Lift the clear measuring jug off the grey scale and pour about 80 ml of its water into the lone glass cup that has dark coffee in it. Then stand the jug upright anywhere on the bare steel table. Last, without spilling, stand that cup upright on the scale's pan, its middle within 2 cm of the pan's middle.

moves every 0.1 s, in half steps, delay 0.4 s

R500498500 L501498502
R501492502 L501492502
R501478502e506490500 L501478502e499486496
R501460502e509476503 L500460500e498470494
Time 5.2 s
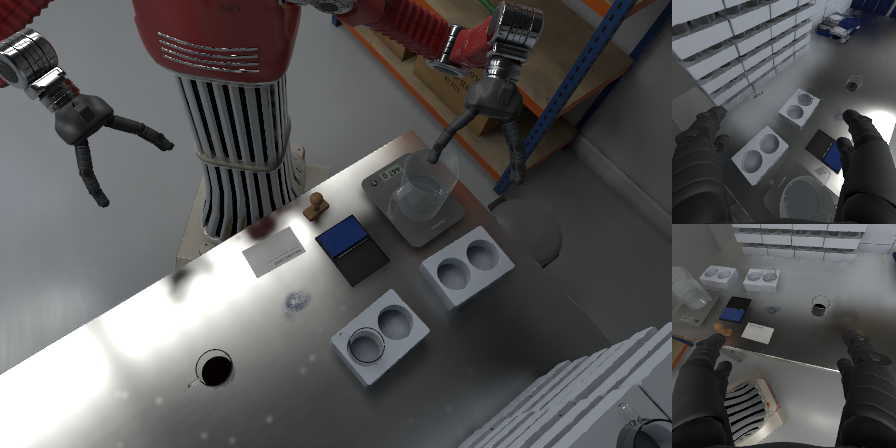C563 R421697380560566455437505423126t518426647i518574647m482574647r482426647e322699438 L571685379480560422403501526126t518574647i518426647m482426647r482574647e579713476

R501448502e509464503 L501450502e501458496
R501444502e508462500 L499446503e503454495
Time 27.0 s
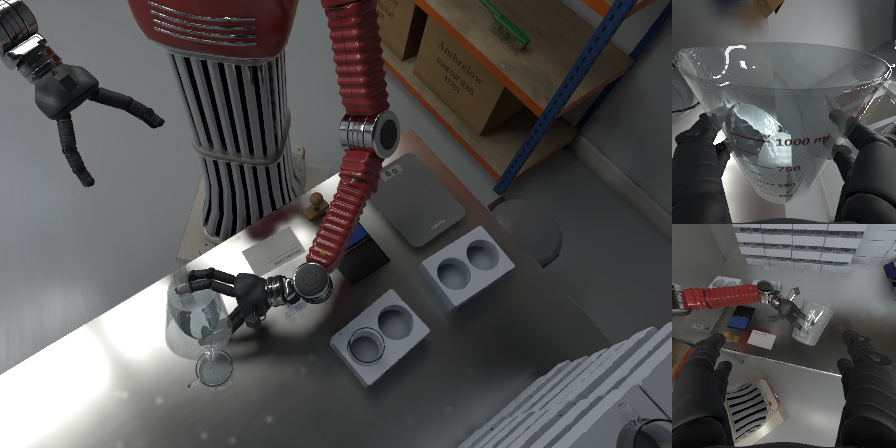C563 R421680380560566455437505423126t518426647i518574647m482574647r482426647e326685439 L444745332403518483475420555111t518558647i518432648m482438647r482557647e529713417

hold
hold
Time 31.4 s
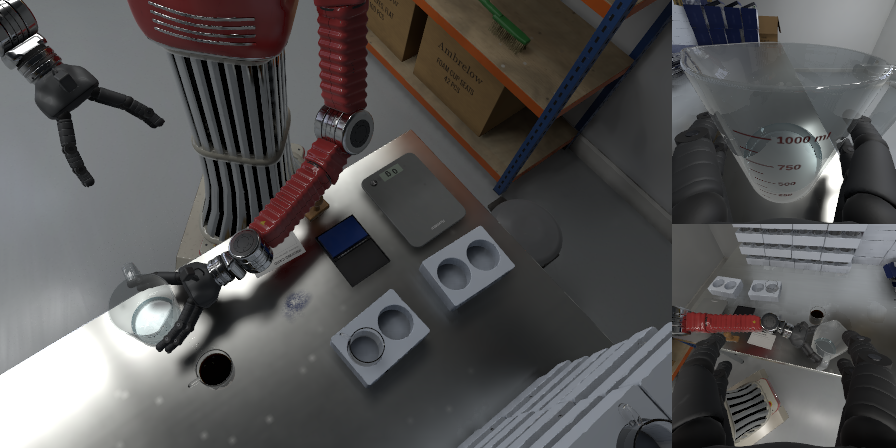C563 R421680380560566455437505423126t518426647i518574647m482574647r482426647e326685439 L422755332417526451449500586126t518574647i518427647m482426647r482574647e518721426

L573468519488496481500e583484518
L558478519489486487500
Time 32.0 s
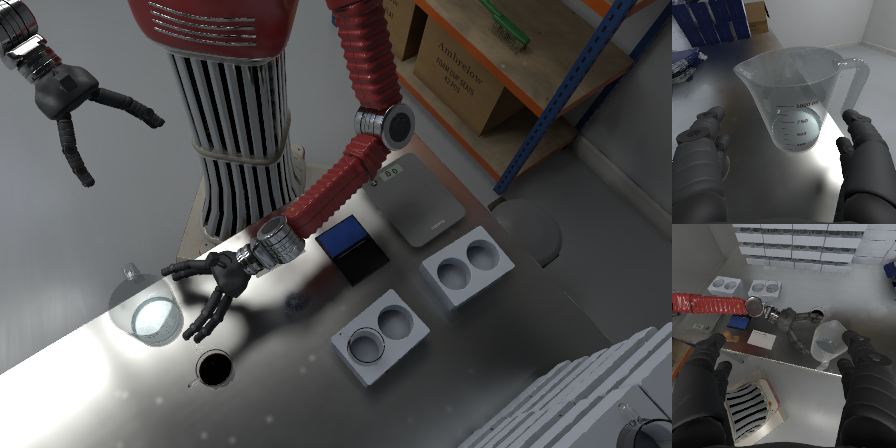C563 R421680380560566455437505423126t518426647i518574647m482574647r482426647e326686439 L440748336420537453455515588126t518574647i518426647m482426647r482574647e540716426

L548488485524470482500
L548486466533474477500
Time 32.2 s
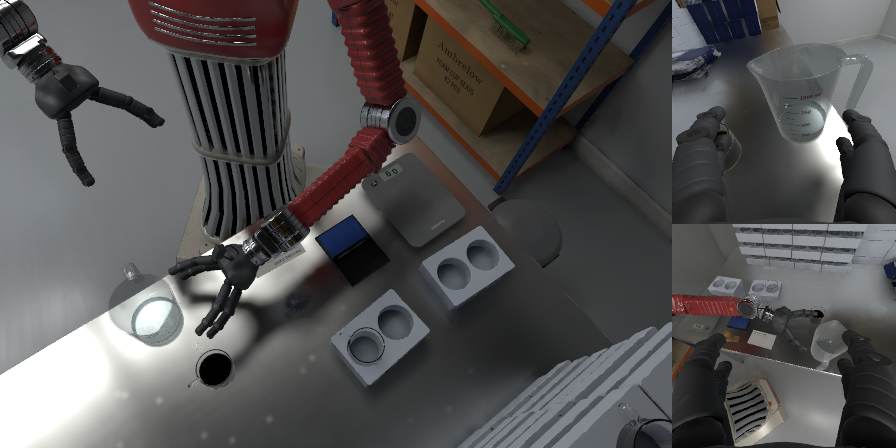C563 R421680380560566455437505423126t518426647i518574647m482574647r482426647e326686439 L444747337426539445447516583126t518574647i518426647m482426647r482574647e540718432

L543482449539480477500
L535478432541484479500
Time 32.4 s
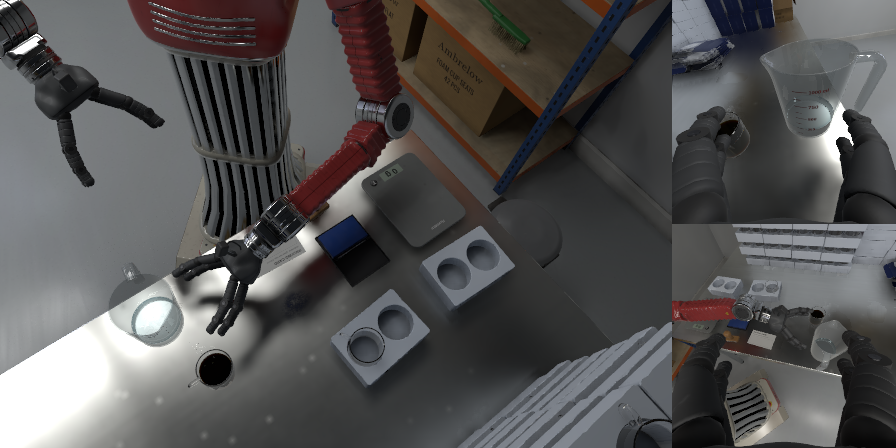C563 R421679380560566455437505423126t518426647i518574647m482574647r482426647e326686439 L448747336434545440439515578126t518574647i518426647m482426647r482574647e537722437

L529478426540486479500
L518478436531490484500e457452411
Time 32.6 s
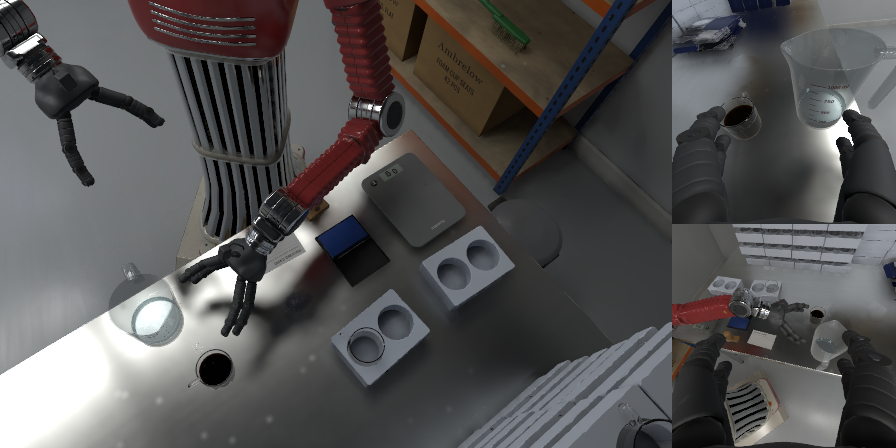C563 R421679380560566455437505423126t518426647i518574647m482574647r482426647e326686439 L454746333445557440433511573126t518574647i518426647m482426647r482574647e533722435

L508482453522492489500
L506486473513494494500
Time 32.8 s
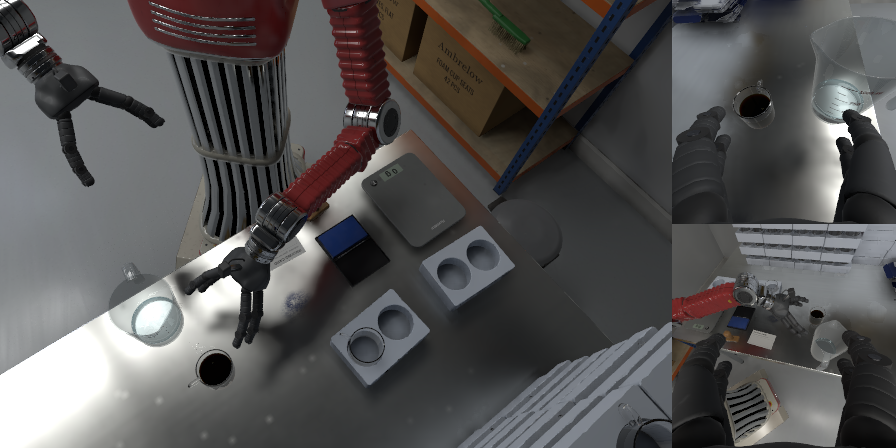C563 R421679380560566455437505423126t518426647i518574647m482574647r482426647e326686439 L458744326453570446429506570126t518574647i518426647m482426647r482574647e530718425

L503490489507496496500
hold
